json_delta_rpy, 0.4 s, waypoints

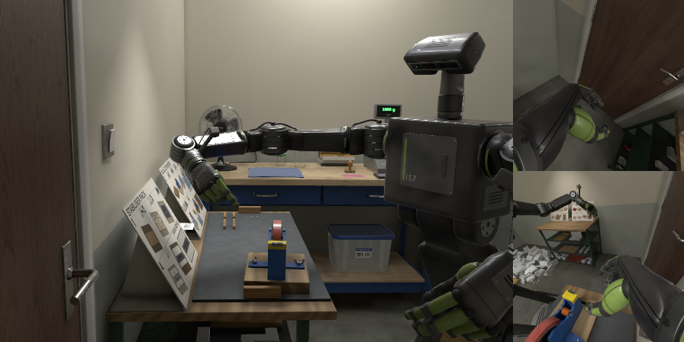R 497 -302 263, -57 38 -72, 49 87 7, 42, tips 15 8 125, 15 86 126, 6 44 74, -10 40 66, -22 39 59. L 585 371 257, 10 -79 -61, -93 -30 23, 40, tips 15 -20 124, 24 -74 125, 6 -74 125, -10 -40 66, -21 -39 60. Base. Camera 1135 760 556, -55 -82 -17, -83 55 2

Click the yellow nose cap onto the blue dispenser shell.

{"right": {"position": {"x": 10.5, "y": -7.0, "z": 4.6}, "rotation": {"roll": 1.1, "pitch": 1.3, "yaw": -6.9}, "thumb": {"thumb_x": 0.0, "thumb_y": -0.6, "thumb_z": 0.0}, "index": {"index_x": 0.0, "index_y": 0.1, "index_z": 0.0}, "middle": {"middle_x": 0.0, "middle_y": 0.1, "middle_z": -0.4}, "ring": {"ring_x": 0.0, "ring_y": 0.0, "ring_z": -0.4}, "little": {"little_x": 0.2, "little_y": 0.0, "little_z": 0.0}}, "left": {"grip": 0.42, "thumb": {"thumb_x": 0.1, "thumb_y": 0.1, "thumb_z": 0.0}, "index": {"index_x": -0.1, "index_y": -0.3, "index_z": 0.0}, "middle": {"middle_x": 0.0, "middle_y": -0.1, "middle_z": 0.0}, "ring": {"ring_x": 0.0, "ring_y": -0.1, "ring_z": 0.0}, "little": {"little_x": 0.3, "little_y": -0.3, "little_z": -0.7}}, "base": {"forward": -0.1, "left": -0.1, "turn_left": 0.0}}
